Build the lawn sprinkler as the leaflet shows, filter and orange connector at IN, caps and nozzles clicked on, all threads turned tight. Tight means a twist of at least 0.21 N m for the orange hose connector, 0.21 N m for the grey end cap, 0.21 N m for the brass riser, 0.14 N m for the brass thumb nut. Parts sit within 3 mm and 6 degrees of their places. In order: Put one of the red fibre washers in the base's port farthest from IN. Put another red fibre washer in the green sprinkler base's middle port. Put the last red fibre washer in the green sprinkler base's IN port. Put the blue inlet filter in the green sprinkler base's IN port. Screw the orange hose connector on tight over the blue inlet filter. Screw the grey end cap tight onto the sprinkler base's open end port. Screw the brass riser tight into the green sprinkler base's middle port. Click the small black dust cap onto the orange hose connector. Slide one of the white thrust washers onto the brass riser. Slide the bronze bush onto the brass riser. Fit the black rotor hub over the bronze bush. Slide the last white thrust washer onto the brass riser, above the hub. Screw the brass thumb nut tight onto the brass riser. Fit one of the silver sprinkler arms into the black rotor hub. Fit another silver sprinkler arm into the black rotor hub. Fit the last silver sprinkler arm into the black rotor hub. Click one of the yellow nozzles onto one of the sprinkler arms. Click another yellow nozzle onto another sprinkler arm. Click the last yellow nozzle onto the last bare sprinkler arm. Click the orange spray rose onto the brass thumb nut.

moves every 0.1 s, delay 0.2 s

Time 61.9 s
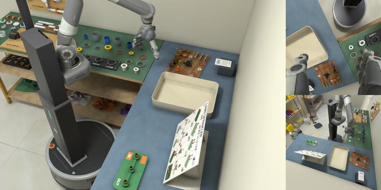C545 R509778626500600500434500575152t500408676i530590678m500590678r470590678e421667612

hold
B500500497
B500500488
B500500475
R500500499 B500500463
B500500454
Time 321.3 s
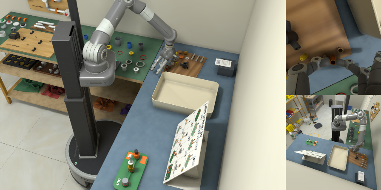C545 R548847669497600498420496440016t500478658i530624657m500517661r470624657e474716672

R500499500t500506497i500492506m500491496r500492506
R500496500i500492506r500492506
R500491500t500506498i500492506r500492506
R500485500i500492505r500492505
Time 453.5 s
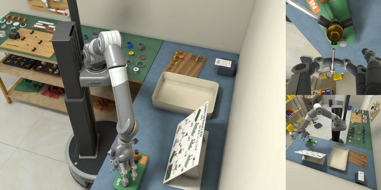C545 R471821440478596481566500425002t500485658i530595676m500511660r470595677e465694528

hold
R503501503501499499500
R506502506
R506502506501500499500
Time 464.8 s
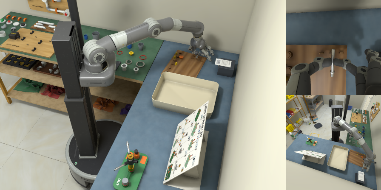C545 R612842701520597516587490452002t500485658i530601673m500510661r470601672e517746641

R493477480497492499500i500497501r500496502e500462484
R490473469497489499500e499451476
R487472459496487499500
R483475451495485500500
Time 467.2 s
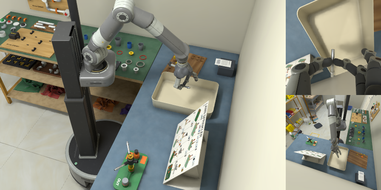C545 R564808572513599502565490576002t500485658i530594676m500510661r470594676e479676569

R478497441496484501500
R478497441496484502500
R478498442496487502500
R478499442498493501500
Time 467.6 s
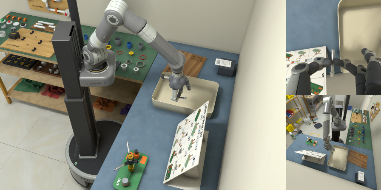C545 R554807546512599499543496590002t500485658i530594676m500510661r470594676e471675560

R477499442
R476500441
R476501441499500500500
R477501442
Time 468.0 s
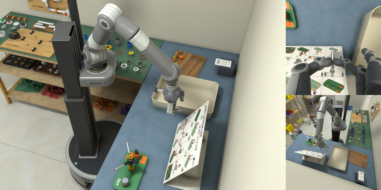C545 R544806520510599497532499595002t500485658i530594676m500510661r470594676e464677551

R476502442e487512474
R476503442
R475505442
R475506443
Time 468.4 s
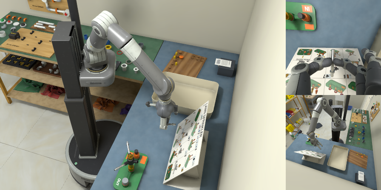C545 R533806495510599497531500595002t500485658i530594676m500510661r470594676e458681541

R474508444
R472511445
R471515448
R470520453
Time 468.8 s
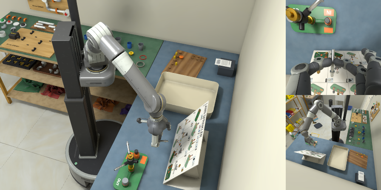C545 R521809469510599497531500595002t500485658i530594676m500510661r470594676e453689529

R474522465
R483519482
R491512494
R497505500
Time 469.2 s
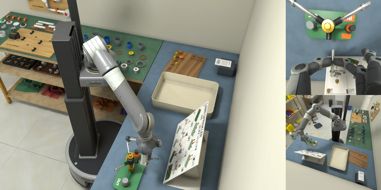C545 R508817449510599497531499595002t500485658i530594676m500510661r470594676e449699519

hold
hold
hold
R496501502500500501500
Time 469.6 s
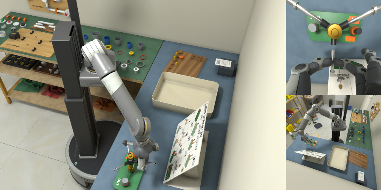C545 R506821448510599497532500595002t500485658i530594676m500510661r470594676e448701517

R491503503
R490503503501501501500
R492502503
R496501502
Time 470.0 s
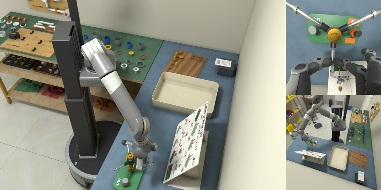C545 R504822448509600497532500595002t500485658i530594676m500510661r470594676e447700518

hold
hold
hold
R496501501
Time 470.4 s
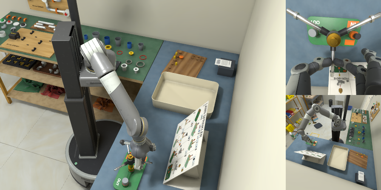C545 R502822449509600497532500595002t500485658i530594676m500510661r470594676e447700518

R493502503
R492502503
R494502502
hold
hold
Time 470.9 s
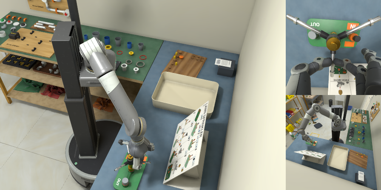C545 R500823450509600497532500595002t500485658i530594676m500510661r470594676e445699518

hold
hold
Rt500503498m500496498
Rt500499500m500499500
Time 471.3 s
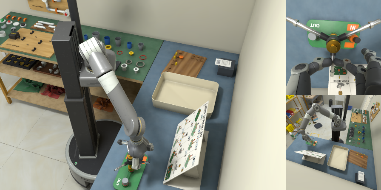C545 R499823450509600497532500595002t500485658i530594676m500510661r470594676e445699518

Rt500498500m500502500
Rt500497500m500503500
Rt500496500i500502499m500506500r500502499
Rt500496500i500515492m500507500r500515492
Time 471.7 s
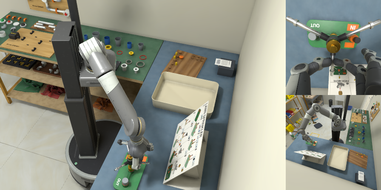C545 R499823450509600497532500595004t500484658i530594676m500511661r470594676e445699518

Ri500520489r500517491
Rr500517490
Ri500514490r500516489
Ri500512491r500514490
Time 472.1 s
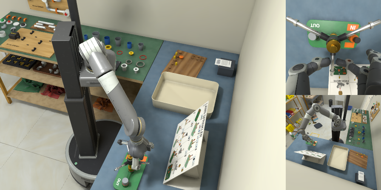C545 R499823450509600497532500595014t500480658i530609668m500517661r470608669e445699518

Ri500510492r500510492
Rr500505495
R500498501
R500495503r500502499
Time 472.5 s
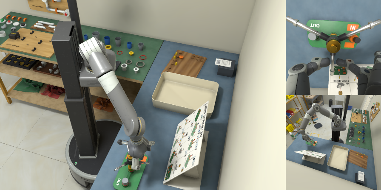C545 R499823450509600497532500595015t500479658i530623659m500518661r470623659e445699518

R500488507i500501499
R500481512
R500479514
R500483511
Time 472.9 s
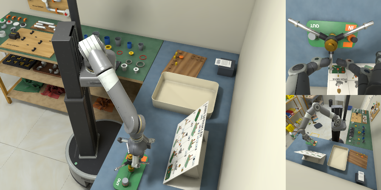C545 R499819452509600497532500595015t500479658i530624657m500518661r470625657e445697520

R501490507
R501496503
hold
hold
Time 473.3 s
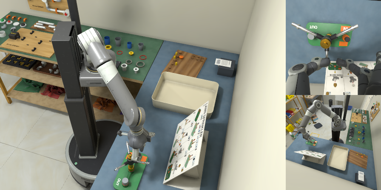C545 R499813456509600497532500595016t500479658i530625657m500518661r470625657e443691525

hold
Rt500498503m500503502
Rt500483514m500518513
Rt500459521m500544520
Rt500441517m500560516
Rt500442506m500554505
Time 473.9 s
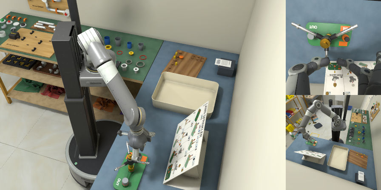C545 R499813456509600497532500595023t500476662i530625657m500522664r470625657e444691525

Rt500463498m500534497
Rt500480495
hold
hold
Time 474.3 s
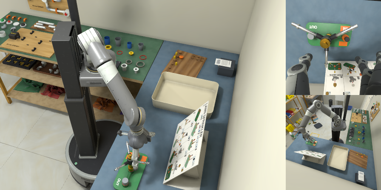C545 R499813456509600497532500595147t500415679i530625657m500585680r470625657e444691525

R501493503t500506499m500491500
R503486509t500510499m500488500
R507480525t500511499m500488500
R512478541t500510499m500489499
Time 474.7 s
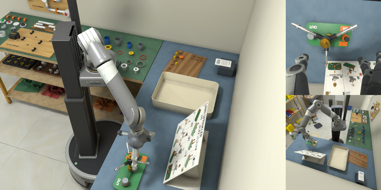C545 R499812457509600497532500595152t500410676i530625657m500588678r470625657e443690525

R515481552t500508500m500489500
R516486557t500507500m500488500
R516492558t500506500m500488500
R517495558t500507500m500488500e502483529
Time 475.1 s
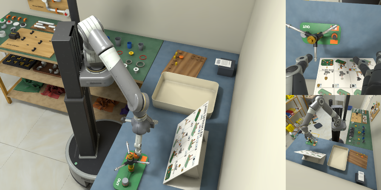C545 R504804473509600497532500595126t500423676i530625657m500572678r470625657e444680537

R517497558t500508500m500488500
R516498558t500508500m500488500
R517499558t500509500m500488500
R517500558t500509500m500488500
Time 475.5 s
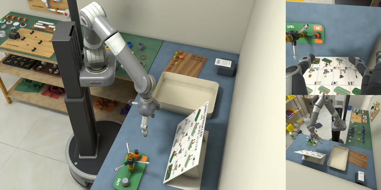C545 R512801499509600496532501595104t500430676i530625657m500558678r470625657e446672551

R517501558t500510500m500488500
R517502558501502500500t500510500m500488500
R517503558502510502500t500510500m500488500
R517504557503520503500t500509500m500488500
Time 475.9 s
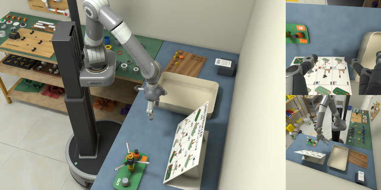C545 R520801524509600497533500595081t500439676i530625657m500544678r470625657e449667563

R517504555503527504500t500511500m500488500
R517504553503530504500t500511500m500489500
R517505553503531505500t500512500m500495500
R516505555502532505500t500512500m500496500
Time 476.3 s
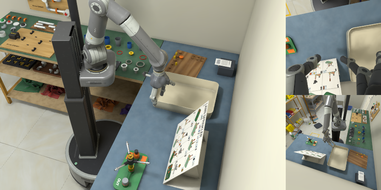C545 R527803550504600498557500582057t500450676i530625657m500530678r470625657e455666571

R517506556501533506500t500512500e526508505
R517507557500533506500t500513500
R518508557500534506500
R518508558499534506500t500505498i500498502m500491497r500498502
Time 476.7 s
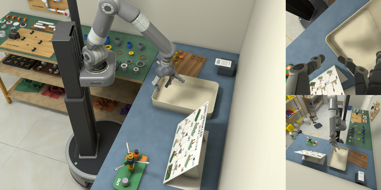C545 R535805574495600500589505546037t500463676i530625657m500524678r470625657e466669574

R517508558498533506500t500505500i500500501m500499500r500500499
R517509557497533506500t500506498i500498502m500493498r500499501
R517510557496533506500t500500501i500500499m500504501r500500499
R517510557496533506500t500502500r500504496
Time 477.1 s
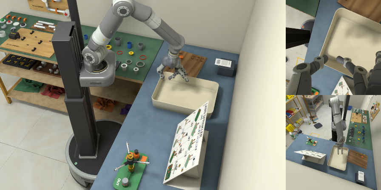C545 R543808599486599502599514496023t500472675i530624657m500518677r470624657e481675580

R517511557495533507500i500504496r500504497
R517512556494533507500i500505496r500505496e531526528
R518513556493533507500r500503497
R517514556493533507500i500505496
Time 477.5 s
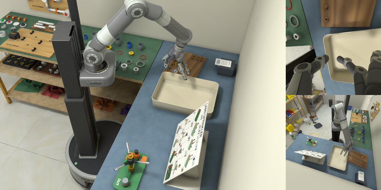C545 R550813625477597505582522447024t500474676i530620661m500521677r470622659e495684592

R516515557492532507500i500501499
R517517556491531507500r500503497
R517520555490531508500
R517522553490531508500i500502498
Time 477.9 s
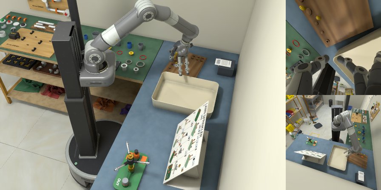C545 R558819650468594507542521412024t500475676i530625657m500522678r470622659e508698608

R515525549490530507500
R513528543490528506500r500503497
R510527531492522505500
R506522517495515504500
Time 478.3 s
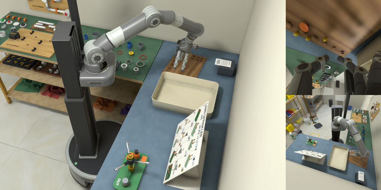C545 R565829673459591509495507400024t500475676i530623659m500522678r470623659e516720626

R503514505497508502500
hold
hold
R501499499
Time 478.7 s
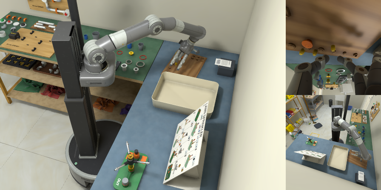C545 R568838683455589510471496404024t500475676i530623659m500522678r470622659e519737634

hold
R501506500
R501516500
R501522500
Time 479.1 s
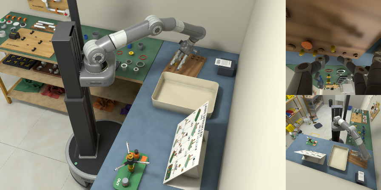C545 R568838683456589510471496404024t500475676i530623659m500522678r470622659e519737633

R500521499
R500514500
hold
hold
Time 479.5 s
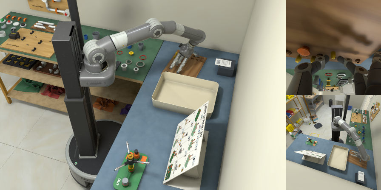C545 R568846683455589510471496404024t500475676i530623659m500522678r470622659e520743634

hold
Rt500504500i500502498m500496500r500502498
hold
hold
Rt500504500m500496500r500503497
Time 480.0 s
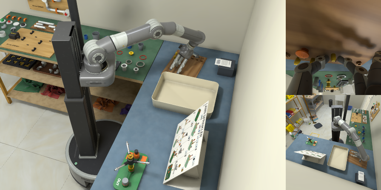C545 R568848683456589510471497404023t500476675i530623659m500522678r470622659e520744634

Rt500504500m500496500
hold
Rt500503499i500502498m500494498r500503497
Rt500511495i500499501m500481492r500500499
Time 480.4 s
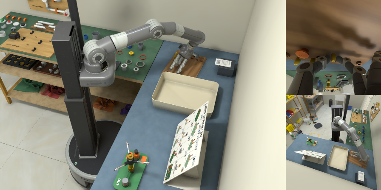C545 R568848683456589510471497404015t500480676i530622659m500518678r470621660e520744634

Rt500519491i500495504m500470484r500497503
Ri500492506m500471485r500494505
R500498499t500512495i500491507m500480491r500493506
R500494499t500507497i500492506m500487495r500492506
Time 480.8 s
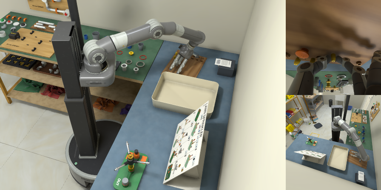C545 R568848683456589510471497404011t500482675i530620661m500516677r470618663e520744634

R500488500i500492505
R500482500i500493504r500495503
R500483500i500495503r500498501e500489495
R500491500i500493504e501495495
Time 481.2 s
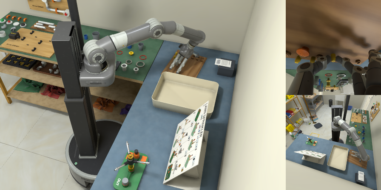C545 R568845683456589510471497404011t500481675i530610669m500516677r470610669e520742634

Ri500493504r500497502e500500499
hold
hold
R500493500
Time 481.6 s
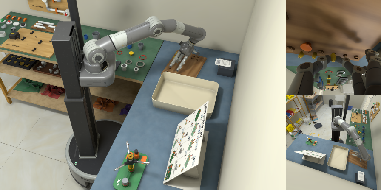C545 R569841682456589510471497404011t500481675i530602673m500516677r470607670e520739633

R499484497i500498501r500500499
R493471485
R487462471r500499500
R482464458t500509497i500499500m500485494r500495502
